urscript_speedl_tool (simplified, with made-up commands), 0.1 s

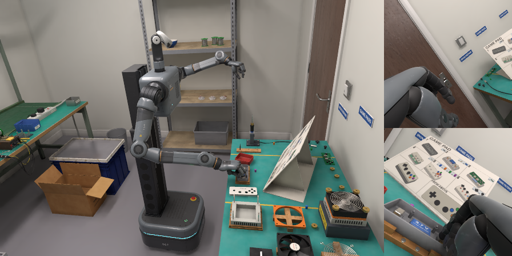R 193 875 1191, 51 86 -5, 84 -51 -19, 0, tips 23 43 81, 23 47 124, 6 44 75, -13 40 67. L 310 554 1936, 31 90 -30, -78 42 47, 7, tips 16 -29 124, 25 -63 125, 6 -44 75, -13 -40 67. Base. Camera 910, -3 44 90, 100 8 0

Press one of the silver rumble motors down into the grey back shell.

right: speedl(in_tool([0.005, -0.008, 0.015, 0.00, 0.00, 0.00]), a=5)
right: rq_move(255)
right: set_thumb([0.000, 0.000, 0.000])
right: set_index([0.000, 0.000, 0.000])
right: set_middle([0.000, 0.000, 0.000])
right: set_ring([0.000, 0.000, 0.000])
left: speedl(in_tool([0.000, 0.000, 0.000, 0.00, 0.00, 0.00]), a=5)
left: rq_move(235)
left: set_thumb([0.000, 0.000, 0.000])
left: set_index([0.000, 0.000, 0.000])
left: set_middle([0.000, 0.000, 0.000])
left: set_ring([0.000, 0.000, 0.000])
set_base([-0.001, 0.000, -0.01])
